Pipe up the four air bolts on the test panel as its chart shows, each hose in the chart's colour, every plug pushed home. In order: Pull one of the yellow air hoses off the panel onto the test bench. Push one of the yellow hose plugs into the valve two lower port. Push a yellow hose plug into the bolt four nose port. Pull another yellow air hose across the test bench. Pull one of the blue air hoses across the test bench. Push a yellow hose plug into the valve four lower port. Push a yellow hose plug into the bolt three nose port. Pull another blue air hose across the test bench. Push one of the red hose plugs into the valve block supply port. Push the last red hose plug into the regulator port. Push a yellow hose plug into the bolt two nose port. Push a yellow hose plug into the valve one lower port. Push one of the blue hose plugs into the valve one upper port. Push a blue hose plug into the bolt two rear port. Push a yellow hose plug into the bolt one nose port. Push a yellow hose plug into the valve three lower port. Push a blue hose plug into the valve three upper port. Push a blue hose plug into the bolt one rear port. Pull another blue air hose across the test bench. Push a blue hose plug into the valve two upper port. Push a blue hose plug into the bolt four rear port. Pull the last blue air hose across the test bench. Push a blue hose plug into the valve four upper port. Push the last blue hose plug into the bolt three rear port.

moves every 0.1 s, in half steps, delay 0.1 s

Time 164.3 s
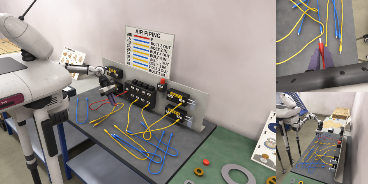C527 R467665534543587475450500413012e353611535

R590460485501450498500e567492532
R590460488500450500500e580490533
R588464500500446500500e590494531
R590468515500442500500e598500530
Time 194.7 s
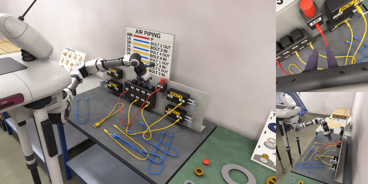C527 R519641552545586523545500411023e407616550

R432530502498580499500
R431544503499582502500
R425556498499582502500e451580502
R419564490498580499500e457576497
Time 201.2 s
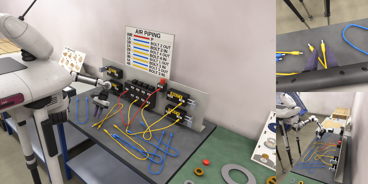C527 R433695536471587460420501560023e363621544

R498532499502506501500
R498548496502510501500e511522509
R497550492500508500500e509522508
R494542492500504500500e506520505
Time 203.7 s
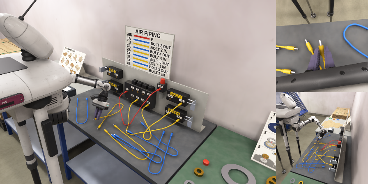C527 R432697540477587456411500546014e361622544

R496426547500422500500e449464461
R495432554499422502500e452478464
R492440564499420502500e451502468
R485452575500420500500e454502468
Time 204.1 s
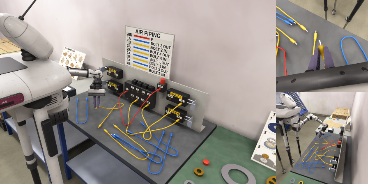C527 R432681550505587450401500490012e351616536

R481458582502422501500e458504469
R479462585502422501500e464510474
R479462588500422500500e470494471
R478462589500422500500e474496475
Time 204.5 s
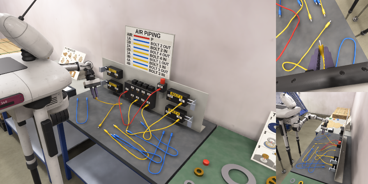C527 R428671568532587462424499435012e342617530

R479462588502422501500e479498479
R481470589502422501500e486484480
R482478591502422501500e493484486
R489504594502428501500e502504504
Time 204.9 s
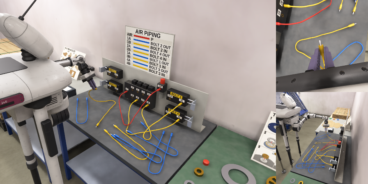C527 R423663587548587486473499404012e338615525

R501532599502432501500e515508519
R510558604502436501500e530504529
R513572604502438501500e541502536
R510578601502438501500e547506541
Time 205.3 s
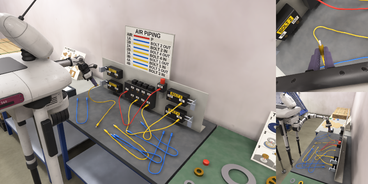C527 R423669608548587511525499403012e341616529

R505578600503438503500e552504540
R509574596503444503500e563506544
R517564590502452501500e570516548
R526550576502468501500e568524544
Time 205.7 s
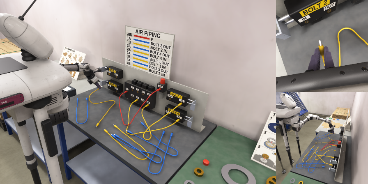C527 R424684630538587531564500423012e353617538

R532536560502484501500e563526537
R528520538502494501500e546520524
R518512519502498501500
R509504508
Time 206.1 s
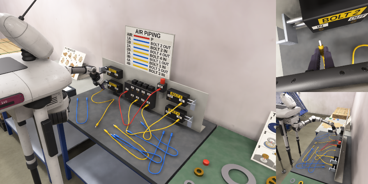C527 R430692644533587537576500435012e365623546

R504502501
hold
hold
hold
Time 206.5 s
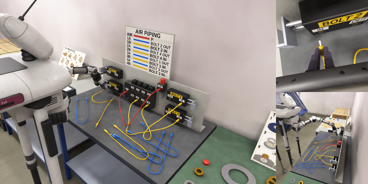C527 R431693645532587538576500435012e367623546

R507502504487500512500
R516504509475500523500
R525504511470500525500
R524504513473500524500
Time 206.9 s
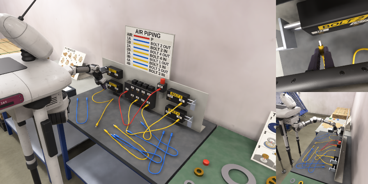C527 R433693646525592530576500435012e376625550

R522500514481500518500
R519500514
R517500514
R514498515
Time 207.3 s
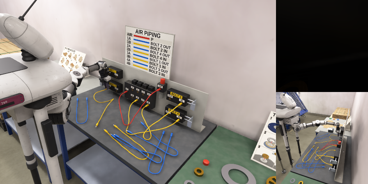C527 R437694648513598516576500435012e399632554

hold
hold
R508504507
hold
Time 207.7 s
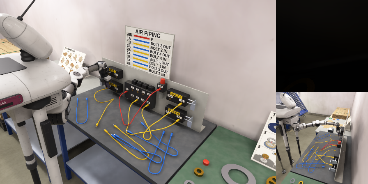C527 R438693649516597519576500435012e399633554

hold
hold
R510506504
R512506505
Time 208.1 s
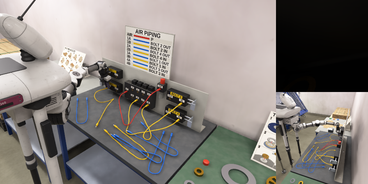C527 R438693650518596520576500435012e398632554

R502508504499500502500
hold
R498508506499498502500
R499504507
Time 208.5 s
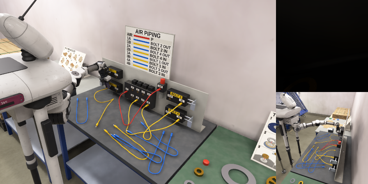C527 R438693650519596520575499434012e396632554

hold
hold
hold
hold
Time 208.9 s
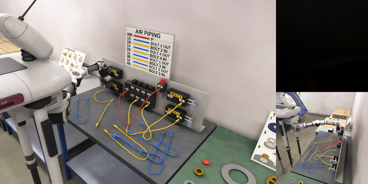C527 R438693650518596519575499434012e397632554

hold
R499504507502498501510
R499504507502498501507
hold
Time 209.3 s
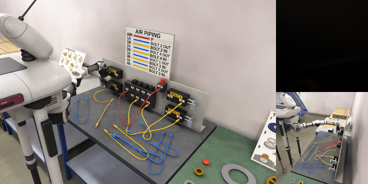C527 R438693650518596519576499435012e397632554

hold
R500502503500500500500
R500502500508500494500
R498504499519500485500
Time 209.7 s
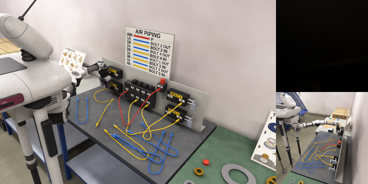C527 R438693651519596521576500435019e396632554

R497502497526500480500
R498498496526500480500
R498498496515500486500
Re484490494
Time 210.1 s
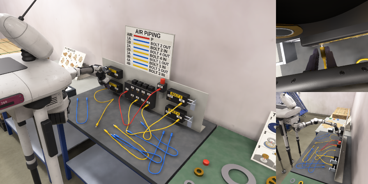C527 R438694650530588536576501435019e377629551

hold
R500500500500500500481
hold
hold
